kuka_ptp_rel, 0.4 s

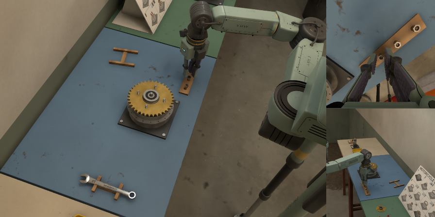R joints 91 95 -80 121 -80 95 64, 579 -206 49, 0 1 -100, -56 -83 -1, 17. Torso joints 617. Base. Camera 337 621 903, 23 -57 -79, -89 -46 8

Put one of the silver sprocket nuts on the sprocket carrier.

PTP_REL {A1 -0.19, A2 -0.37, A3 -1.24, A4 0.32, A5 -1.23, A6 -0.51, A7 0.25}
GRIP(6.2)
